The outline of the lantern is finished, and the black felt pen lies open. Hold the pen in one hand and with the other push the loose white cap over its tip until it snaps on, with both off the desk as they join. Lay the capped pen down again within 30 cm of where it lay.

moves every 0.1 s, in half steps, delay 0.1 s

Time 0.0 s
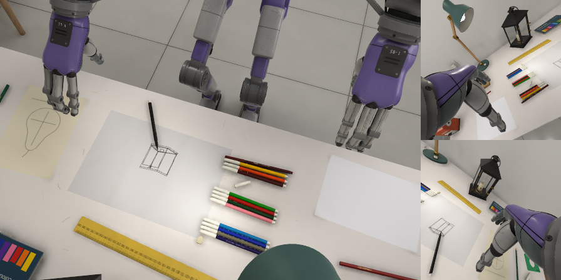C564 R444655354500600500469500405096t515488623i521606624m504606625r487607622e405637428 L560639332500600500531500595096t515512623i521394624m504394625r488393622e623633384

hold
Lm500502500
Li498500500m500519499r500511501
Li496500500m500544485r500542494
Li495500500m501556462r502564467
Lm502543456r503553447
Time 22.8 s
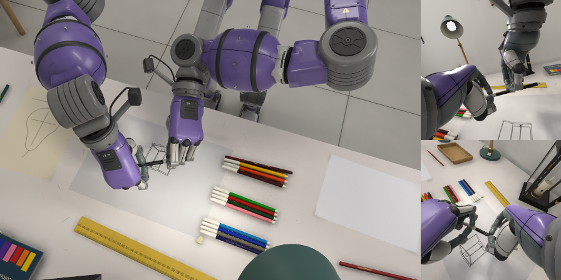C564 R470684325522590538519534408000t516536606i519553608m506545563r490543556e434646399 L483682325476581447481550585000t516464606i519447608m507455563r490457556e561637358

L481502499
L479502498
Rt504521485i505480484 L477500499
R500500500500500500500 L500500500500500500500
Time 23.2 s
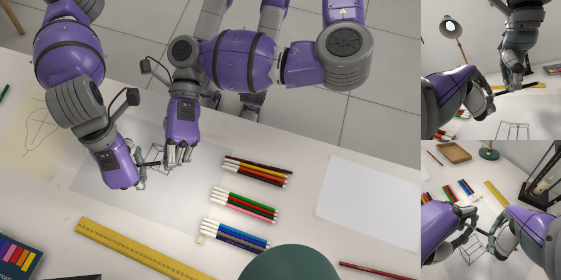C564 R469684325522590538518534408000t516536606i519553608m506545563r490543556e434646399 L481682325476581447481550585000t516464606i519447608m507455563r490457556e560637358

L506498502
L506500499500500500500
hold
hold
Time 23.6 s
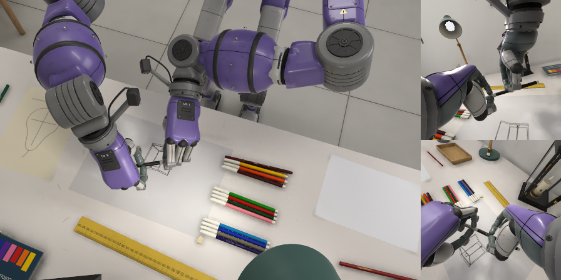C564 R470683325523590538518534408000t516536606i519553608m506545563r490543556e434646399 L481682325475581447481550585000t517464607i519447608m507455563r490457556e560637358

Lt504478485
Rt504520487i504481485m500501499r500500499 Lt504479486i505519485
Rt504516490i504484489m500501498r500501498 L502498501t503481488i504517487m500500499
Rt503512493i503488492 L504498501t502485491i503514490r500500499
Rt503513492i503487491r500500499 L506498502i503513491
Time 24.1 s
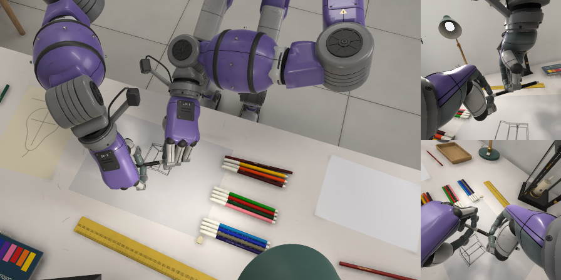C564 R470684325522590538518534408000t516536606i519553608m506546562r490544555e434646399 L481682325475581447481550585000t517465607i519447608m507455563r490457556e560637358

R500500500t503514491i503486490r500499500 L500500500t502486491
Rm500500501
Rr500500501
Rr500500501
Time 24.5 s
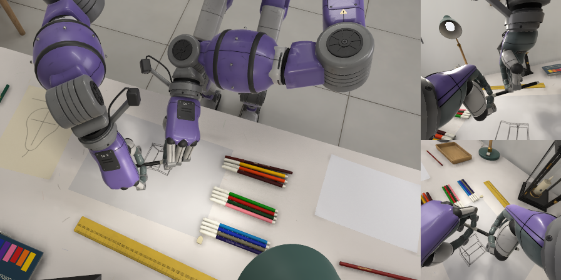C564 R470684325522590538518534408000t517536606i519553608m506546562r490543555e434646399 L481682325475581447481550585000t517465607i519447608m507455562r490457555e560638358

hold
hold
Rt502512493i503488491 Lt501489494i502510493
Rt501507496i501492495m500500498r500501498 Lt501496498i501504498
Rt501505497i501494496m500500499r500501499 Lt500501500i500499500
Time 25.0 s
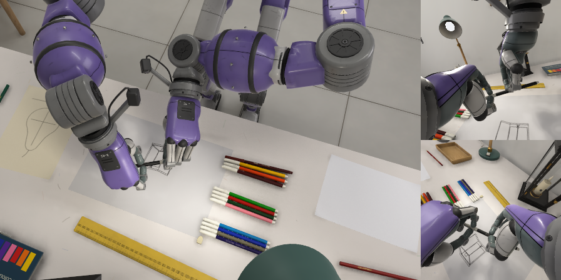C564 R470683325522590538518534408000t516536606i519553608m506546562r490543556e434646399 L481682325475581447481550585000t517465607i519447608m507455562r490457555e560638358

Lt500502500
Rt501505498i501495497m500500501r500500501 Lt500503500i499498500
Rr500499501 Lt500503500i499497500
Rt501505498 Lt500505501i499493500m500501502r500501502
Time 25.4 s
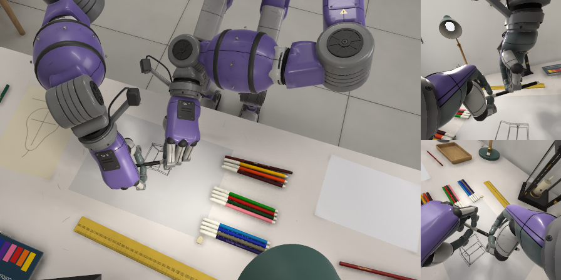C564 R470683325522590538518534408000t516535606i519552608m507546562r490544555e434646399 L481682325475581447481550585002t516467606i519446608m507455562r490457555e560638358

Lt501503500i499492500m500501506r500501505
Rm500499501 Lt501500500m500500507r500501505
Li500497499m500500507r500501505
L502498501m500500506r500501505
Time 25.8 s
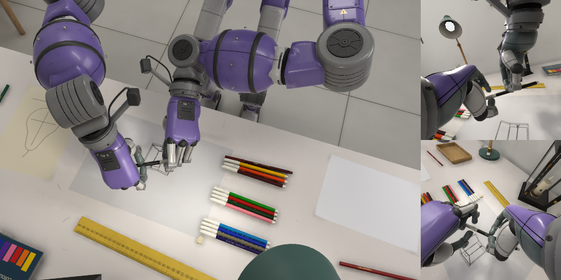C564 R470683325522590538518534408000t516535606i519552608m507545562r490543556e434646399 L481682325475581447481550585008t517470607i518438608m507456568r490458560e560638358

L507486507m500501505r500501505
R499500504 L520474513r500501504
R502504526492500502500 L536462518
R504510551482500502500 L552460516
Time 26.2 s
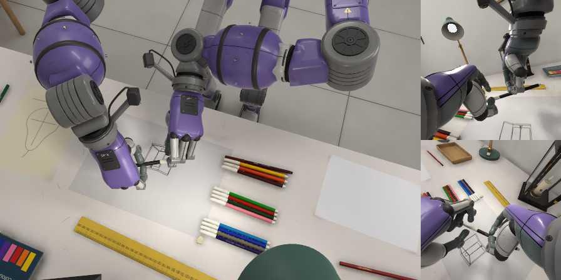C564 R470683325522590537518534408000t516535606i519552608m507544563r490543556e434646399 L484678327475581447481550585007t517469607i518437607m507457574r490459565e562636358

R508520578474502502500r500500501 L560462512e559472502
R509528590472502503500t501506497i502493496 L563468507e564474505
R510542592470500501500t501507496i502492495 L564470502e565474508
R510550582470500501500t501508496 L559474502
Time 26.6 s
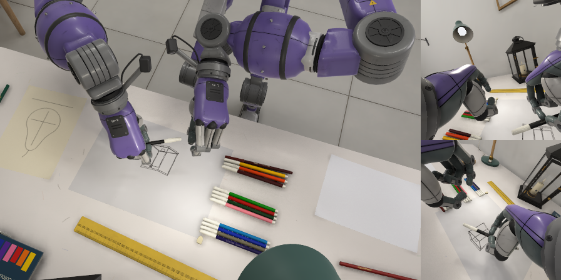C564 R471688340520596519516516403000t516535606i520552609m507545563r490543556e419654414 L496671329475581447481550585007t517469607i518437607m507457574r490460566e573631358

R508552556476500500500t501509495i499492494r500500499 L549480499
R506546531483500500500t501508496i497493495 L537486499
R504534512490500500500i497495496m500501500 L523494499
R502518504t502504498i496497498
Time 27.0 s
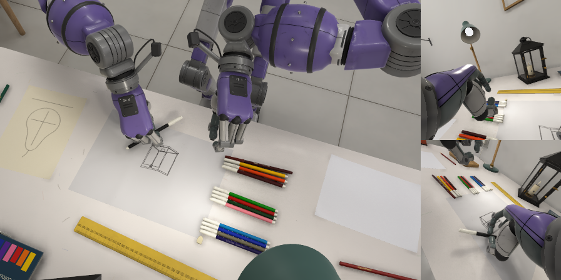C564 R472698350520598504516500401000t515535606i521552608m507545563r490543556e411663429 L505667329475581447481550585007t517469607i518437607m507457574r490460566e585629360

R500508500
R498504499r500500501
Ri501495497 L500500500
R500502500
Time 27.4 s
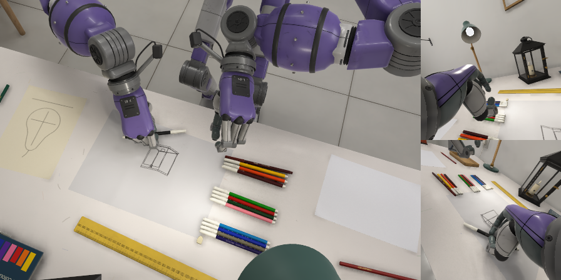C564 R472700350520598503516500401000t516535606i519553608m507545563r490543556e411664430 L506667329475581447481550585007t517469607i518437607m507457574r490460566e586629361

hold
hold
Rt501504498i501496497
Rt500501499i500499499
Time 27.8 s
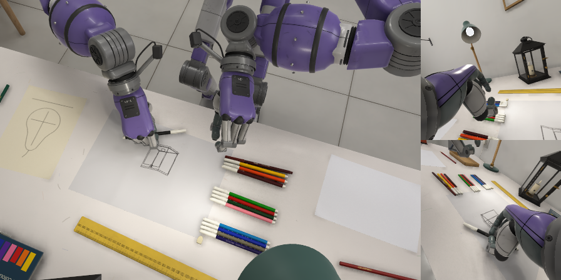C564 R472700350520598503516500401000t516535606i519552608m507545563r490543556e411664430 L506667329475581447481550585007t517469607i518437607m507457574r490460566e586629361

Rt500499500i500501500
hold
Rt500498500i500502500
Rt500497500i500503500
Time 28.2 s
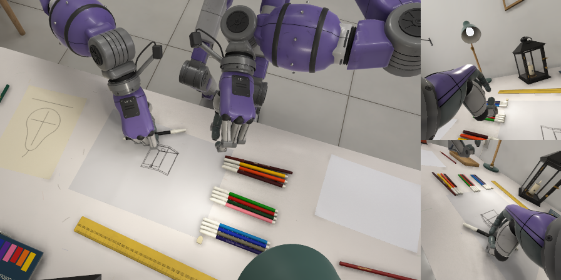C564 R472700350520598503516500401000t516534606i519553608m507545563r490543556e411664430 L506667329475581447481550585007t517469607i518437607m507457574r490460566e586629361

Rt500495500i499506500m500500501r500500501
Rt501497500i499507500m500499505r500498504
Rt501500500m500498507r500497506
Rm500498508r500498507
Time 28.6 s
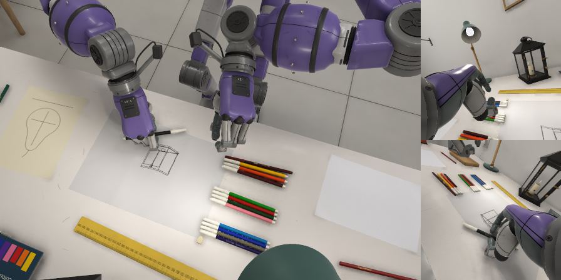C564 R472700350519598503516500401008t516530606i518560608m507545566r490542559e411664430 L506667329475581447481550585007t517469607i518437607m507457574r490460566e586629361

R500498500t501502500m500500506r500499505
R500488500m500500504r500500503
R500474500t501498500i500502499r500500502
R499450504t500492500i499508499m500500502
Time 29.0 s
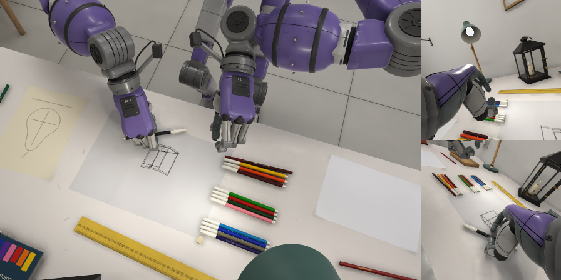C564 R472699350520598503516500401006t517532606i518562608m507544573r490540565e411664430 L506667329475581447481550585007t517469607i518437607m507457574r490460566e586629361

R499428512t499488501i498513499e490464490
R500420524t498488501i498513500e483458496
R501420537t499492500
R502436543t499496500
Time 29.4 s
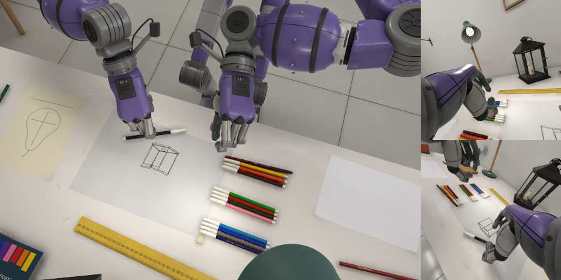C564 R472685353519598503516499401025t516520607i516575607m507544574r490540566e409658429 L506667329475581447481550585007t517469607i518437607m507457574r490460566e586629361

R500452539503498499500t500498500
R500476524
hold
hold
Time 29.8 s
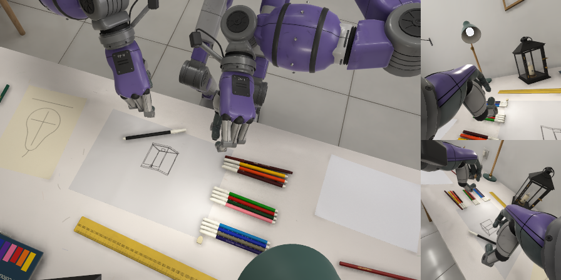C564 R472676360520598504516500401029t516517607i516577608m507544574r490540566e406653431 L506667329475581447481550585007t517469607i518437607m507457574r490460566e586629361

hold
hold
hold
hold
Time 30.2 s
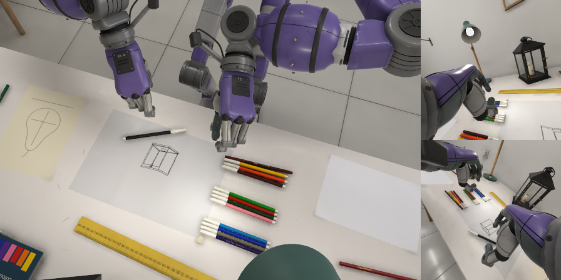C564 R472676360520598504516500401029t516517607i516577608m507544574r490540566e406653431 L506667329475581447481550585007t517469607i518437607m507457574r490460566e586629361

hold
hold
hold
hold
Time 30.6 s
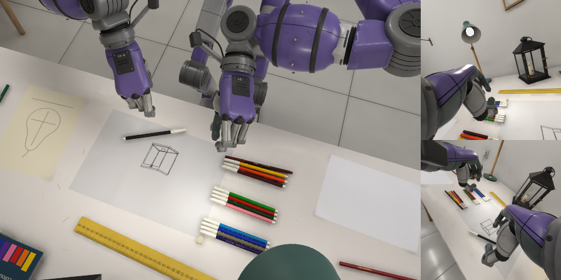C564 R472676360520598504517500401029t516517607i516577608m507544574r490540566e406653431 L506667329475581447481550585007t517469607i518437607m507457574r490460566e586629361

done
